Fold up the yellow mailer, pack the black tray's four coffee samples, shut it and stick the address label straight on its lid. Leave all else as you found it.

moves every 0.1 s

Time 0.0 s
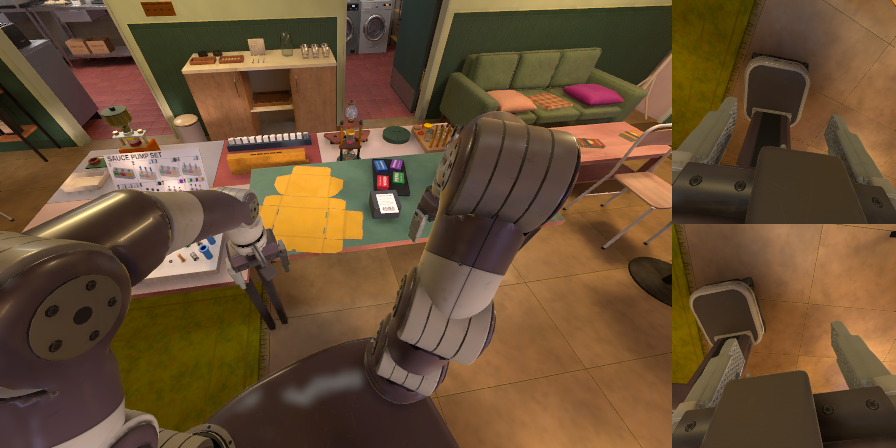C550 R563631347500600500591500541094e540541292 L460639321500600500591501541094e450543264 E475549

R499499499 L499499499
B503502496
B511506487
B522512475
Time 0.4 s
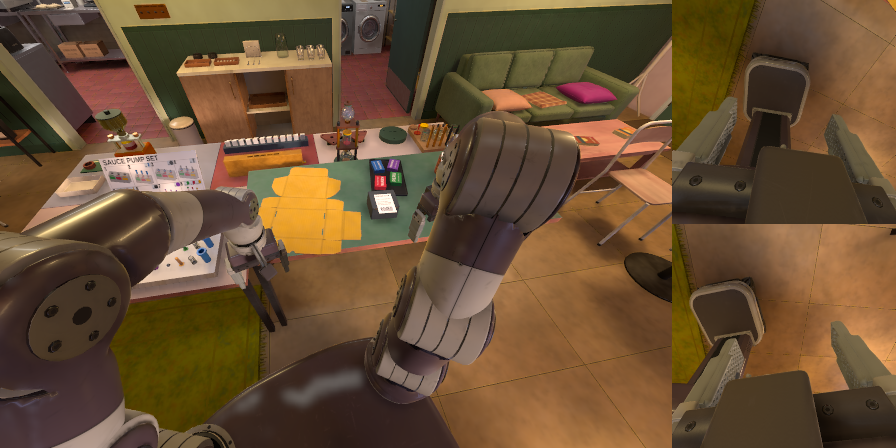C550 R562631348500600500591500541094e539541293 L459638322499600500591501541094e450543264 E475549

B532518463
B541523452
B548526445
B552528440
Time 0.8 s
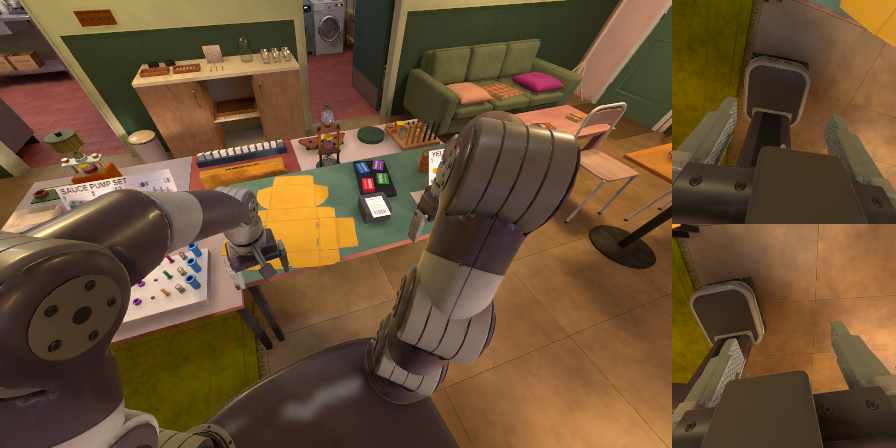C550 R563631347500600500591500541094e541541291 L459639321500600500591501541094e453543261 E475549

B554528437
L501500500 B555528436
B553527439
B548525444
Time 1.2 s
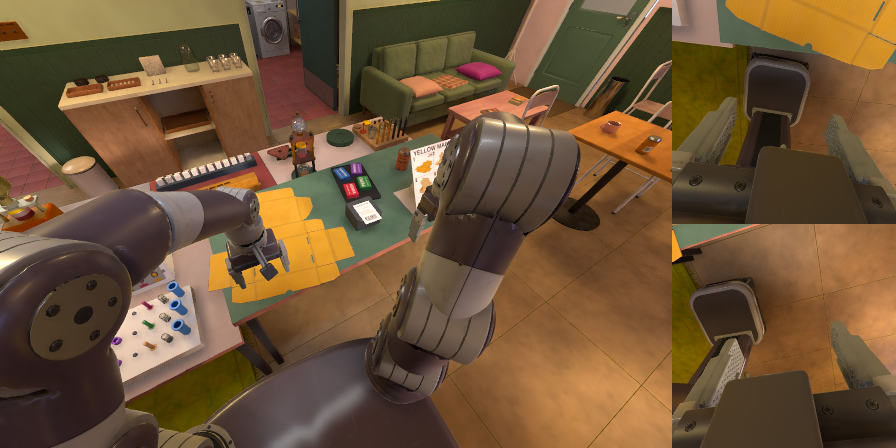C550 R563631347500600500591500541094e542541291 L460639321500600500591501541094e453543261 E475549

B541522452
B532518462
B522515472
B512509484
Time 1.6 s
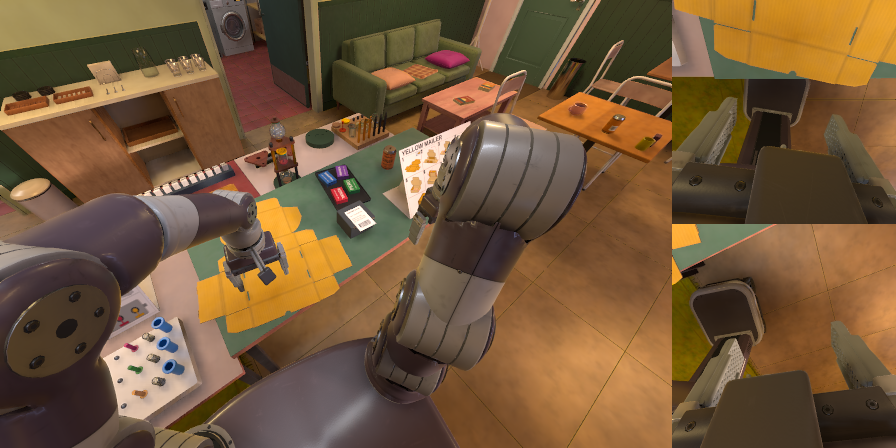C551 R561632341500600499591501541094e537540281 L458639315499600498591501541094e448543252 E475549

hold
hold
hold
hold
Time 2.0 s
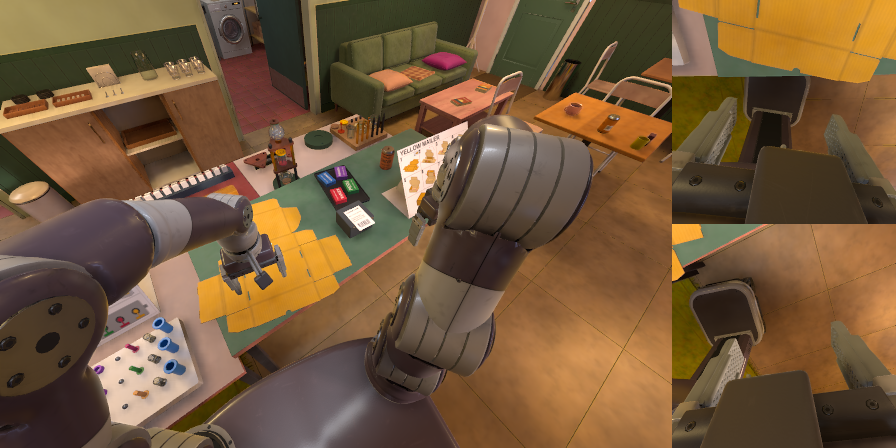C551 R561631341500600500591500541094e535540281 L457639315499600500591501541094e446542253 E475549

hold
hold
hold
hold
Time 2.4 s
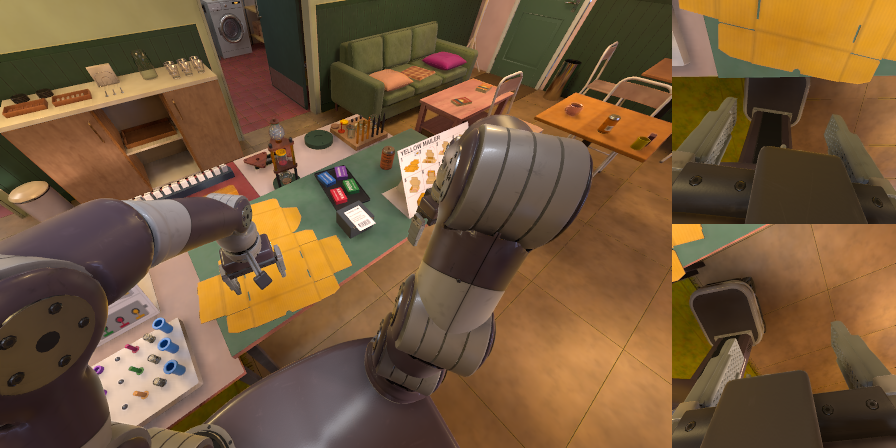C551 R561631341500600500591500541094e535540281 L457639315500600500591501541094e447542253 E475549

hold
hold
R499501498 L499501498 E509500
E532499
